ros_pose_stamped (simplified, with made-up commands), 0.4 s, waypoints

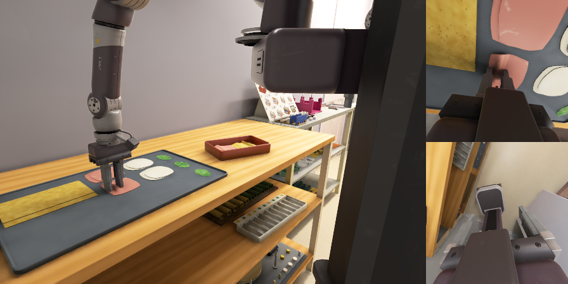R 321 -139 1098, 0 0 -100, 0 -100 0, 94. L 187 570 879, 0 0 -100, 78 -63 0, 22. Base. Camera -437 267 1195, 96 5 -29, 5 -100 2
right_pose: {position: {x: 0.3208, y: -0.1387, z: 1.0979}, orientation: {x: 1.000, y: 0.000, z: -0.001, w: 0.000}}
right_gripper: {position: 0.0940}
left_pose: {position: {x: 0.1874, y: 0.5702, z: 0.8789}, orientation: {x: 0.901, y: 0.433, z: -0.001, w: 0.001}}
left_gripper: {position: 0.0220}
base: {forward: 0.0000, left: 0.0000, turn_left: 0.000}

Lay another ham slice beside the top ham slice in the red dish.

right_pose: {position: {x: 0.3209, y: -0.1383, z: 1.0980}, orientation: {x: 1.000, y: 0.000, z: -0.001, w: 0.000}}
left_pose: {position: {x: 0.1888, y: 0.5691, z: 0.8758}, orientation: {x: 0.901, y: 0.433, z: -0.001, w: 0.004}}
left_gripper: {position: 0.0088}
